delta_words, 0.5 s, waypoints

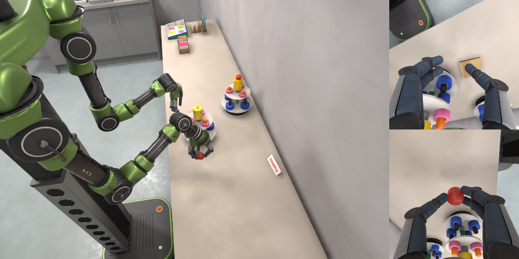R -35 878 649, 0 100 0, -100 0 3, 23, tips 0 -20 144, 12 20 146, -12 21 146. L -167 912 1039, 0 100 0, 36 0 93, 41, tips 0 30 146, 12 -29 147, -12 -28 146. Base. Camera 1044, -5 73 68, 100 7 0

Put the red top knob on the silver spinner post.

R left 18 up 85 away 182 ccw 28 close 15t500508498i500492497m500493498 L right 0 close 1t500500499i500500500m500500500 B500500500
